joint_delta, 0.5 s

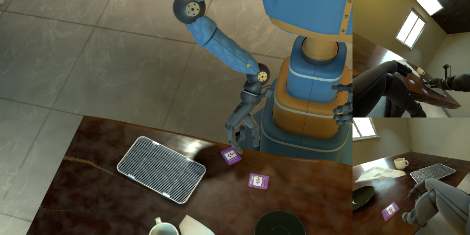R joints 57 27 -122 90 -4 -71 -172, 465 -154 853, 51 44 -74, 58 -81 -9, 23, tips 17 19 123, 26 73 125, 6 44 75, -13 40 67. L joints -21 30 -36 93 7 26 75, 272 83 908, 21 -94 -27, -97 -16 -19, 96, tips 17 13 122, 29 -106 123, 6 -107 125, -18 -107 121. Torso joints 538. Camera 1322 14 2271, -52 -24 -82, -30 95 -9

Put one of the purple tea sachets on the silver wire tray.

R527369444322623586496499t500500500i500500500m500499500r500500500 L500500500499500500500500
